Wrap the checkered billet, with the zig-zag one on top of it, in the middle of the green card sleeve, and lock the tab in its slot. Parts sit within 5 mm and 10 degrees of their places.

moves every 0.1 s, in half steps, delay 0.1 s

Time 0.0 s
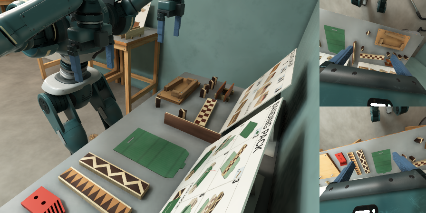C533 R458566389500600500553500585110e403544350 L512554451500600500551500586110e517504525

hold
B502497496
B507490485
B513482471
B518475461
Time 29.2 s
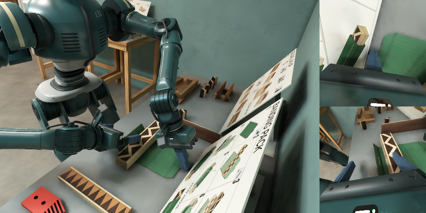C533 R478617388550547573585491447110e376585344 L528624358537590478423543547000e511546439

L491500504
L491500504
L488502505
L490502506
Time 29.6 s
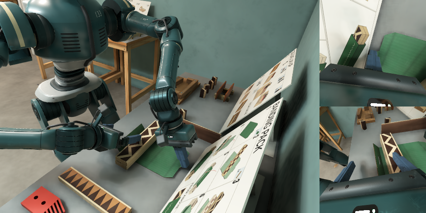C533 R478617388550547573585491447110e376585344 L528623359537590478423543547000e511545440

L491506504
L494508503
L495508501
L495508501
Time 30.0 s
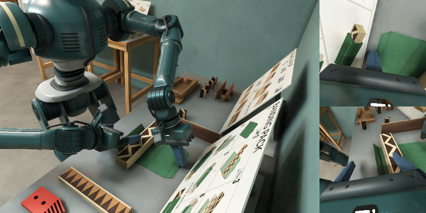C533 R478617388550547573585491447110e376585344 L525623360536591478423542547000e512544440

L497508501
L501504498
L504492498
L511484504
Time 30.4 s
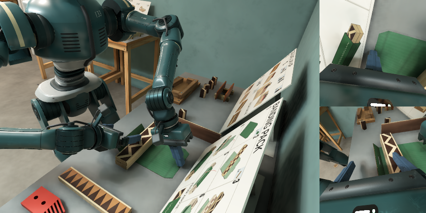C533 R478617388550547573585491447110e376585344 L525624360536591478423542547000e512544440

L535490523
L554504538
L545516533
L522522517e510500510
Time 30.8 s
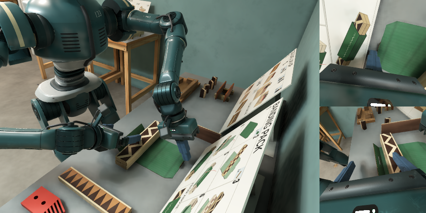C533 R478617388550547573585491447110e376585344 L531621365536591478422542547000e516541445

L503520506
L496512502
L493508505
L489506507
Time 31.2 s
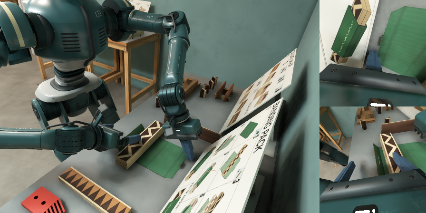C533 R478617388550547573585491447110e376585344 L533625368536591478422542547000e518542447

L493504505
hold
hold
L496498502
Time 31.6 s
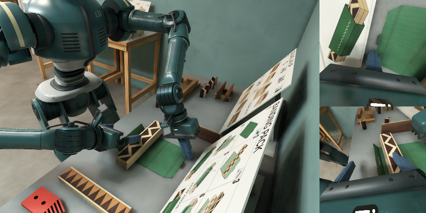C533 R478617388550547573585491447110e376585344 L532625369536590478423543547000e518541447

L497490505
L496480507
L494472506
L489466507
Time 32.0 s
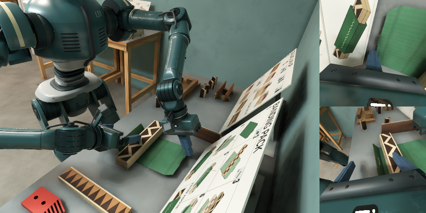C533 R478617388550547573585491447110e376585344 L532621370536590477423543546000e519539448

L481458512
L474458517
L466462519
L461468524
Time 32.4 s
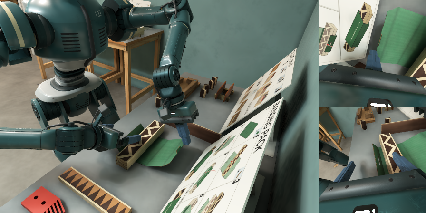C533 R478617388550547573585491447110e376585344 L528611372537590477423543546000e520532451

L461476524
L478490515
L493502505
hold
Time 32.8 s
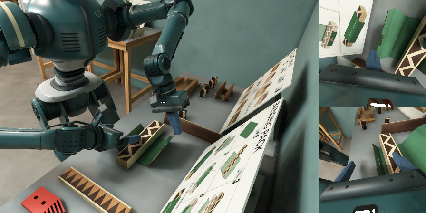C533 R478617388550547573585491447110e376585344 L522606376536590477423543547000e520526454

L500506500
L504504498502502504540
L519500488507502511540
L534498478514500520540
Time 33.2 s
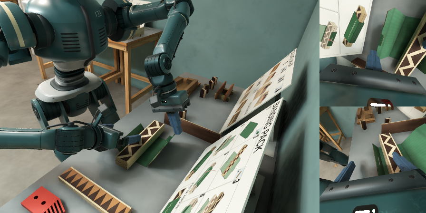C533 R478617388550547573585491447110e376585344 L522606376534591478422541548002e520526454

L525522485517500526540
L508548493514500527532
L498556499514500524500
L497552501514500520500
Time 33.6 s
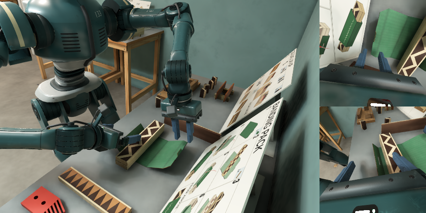C533 R478617388550547573585491447110e376585344 L526612373516598489416520551038e520535451

L497540501508500514500
L497528501506500510500
L494510503505500507500
L484492507505500507500
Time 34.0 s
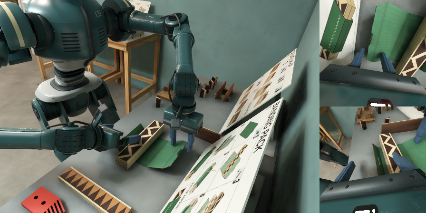C533 R478617388550547573585491447110e376585344 L525619374506600496415507552047e519543448

L480480511508500514500
L476478514513500521500
L468488519517500526500
L462500522517500526500
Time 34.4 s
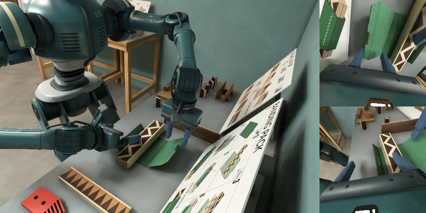C533 R478617388550547573585491447110e376585344 L520614377494600503415494552048e519542448

L462514522517502526500
L466522519515502525500
L472522516511500518500
L478516515507500508500
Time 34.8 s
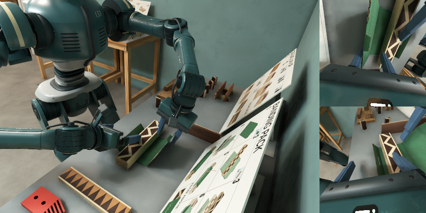C533 R478617388550547573585491447110e376585344 L512616382476596514418472551047e518547447

L485508510502500501500
L491500504496500491500e509476512
L491492504489500480500
L490490506483500474500
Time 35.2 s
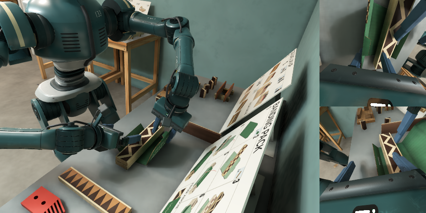C533 R478617388550547573585491447110e376585344 L508617384480597513417476551048e520546448

L486490508480500470500
L483492509481500468500
L482494511481500468500
L482498511481500468500
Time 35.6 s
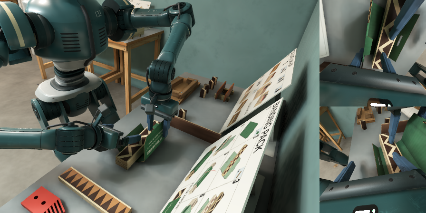C533 R478617388550547573585491447110e376585344 L505614386503600498415504552048e523535454

L486502508482500471500
L491504504484500472500
L496510502491500483500
L500516500
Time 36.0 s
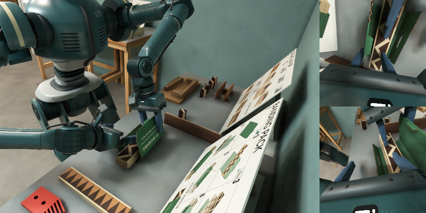C533 R478617388550547573585491447110e376585344 L502614388525595484419530550048e520526454

L501514498
L501512498502500501500
hold
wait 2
R490506506
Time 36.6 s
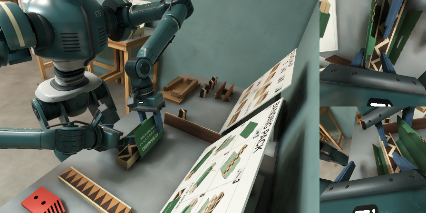C533 R478617388550547573585491447110e376585344 L502615388526595484419531550047e520526453

R487478502503502523500
R473470466499502518500
R458478429492500514500
R462494418486500513500
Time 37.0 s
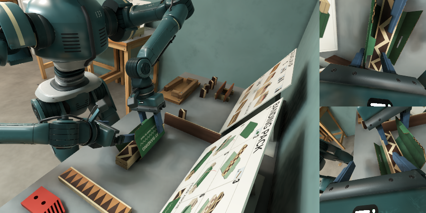C533 R473613383546552571584499446110e374581342 L502615388526595484419530550048e520526454

R484500424483498513500
R524502435483498513500
R552510449484500512500
R550532466488500509500e560502496
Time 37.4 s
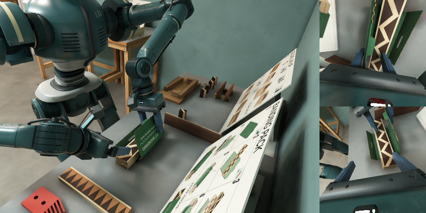C533 R473613367540565565585500447110e374576340 L502615388526595484419530550047e520526454

R531554483492500507500
R516554496
R513542505
R514524515
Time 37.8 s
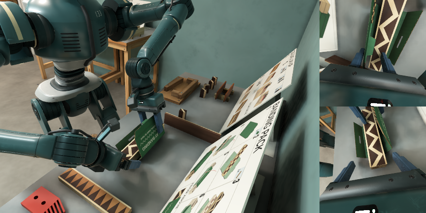C533 R479623364538569561585500447110e384578340 L502615388526595484419530550047e520526453

R516510521498500499500
R510502515
hold
hold
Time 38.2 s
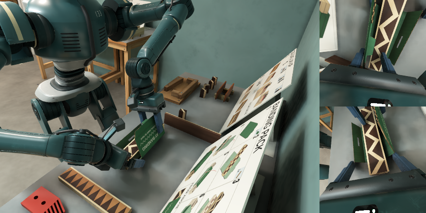C533 R482624368538570561585500447110e387580341 L502615388526595484419530550047e520526453

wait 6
R501504498
hold
hold
R504502498502498501460
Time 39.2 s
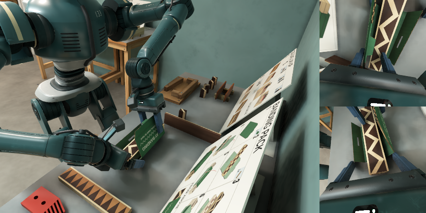C533 R482625368538570561585500447110e387580341 L502615388526595484419530550047e520526453

R507502495502496501460
R507500495500496500460
R505500499500498500464
R505500503
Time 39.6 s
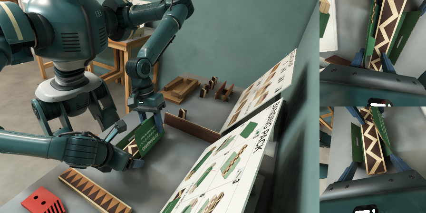C533 R483625367536570562586500449090e389580341 L502615388526595484419530550047e520526453

R505502507
R504502509
R505502507
hold
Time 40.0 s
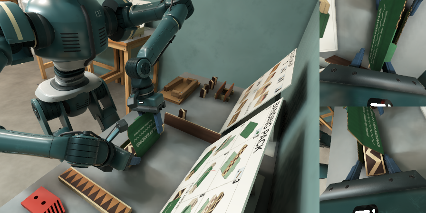C533 R483624367536570562586500449064e389580341 L502615388526595484419530550047e520526453

hold
hold
L502502501500498500500
L502490504500496500500
L497480505501496503500
